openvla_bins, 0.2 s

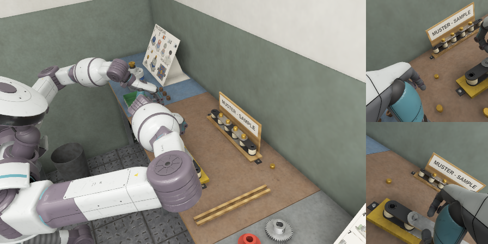R -39 70 1255, 9 77 63, 90 -34 28, 19, tips 24 30 134, 26 84 136, 9 55 80. L -158 -70 1426, 12 85 51, -94 27 -23, 59, tips 22 -4 153, 21 -112 155, 8 -55 93. Base. Camera 1693, -10 -81 -58

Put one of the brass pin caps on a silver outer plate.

135 135 96 131 122 127 43 128 129 128 127 128 128 128 127 132 136 154 143 141 114 123 101 128 123 126 128 134 128 128 128 128 128 128 128
